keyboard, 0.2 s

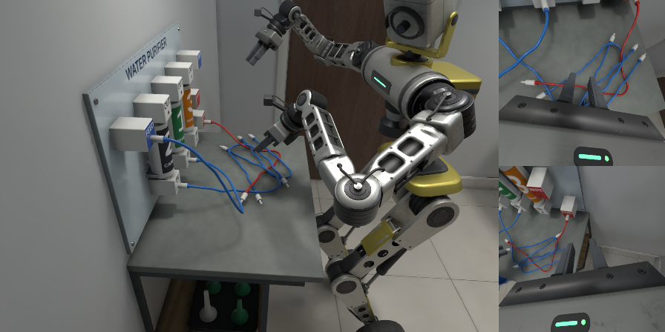R 10 349 1206, -63 74 -22, -33 0 94, 28. L 42 494 848, -56 77 31, 49 0 87, 24. Base. Camera 616, 1 55 83, 100 -1 0

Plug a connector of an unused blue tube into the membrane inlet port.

L> a3 f34 w26 k2 e7 l2
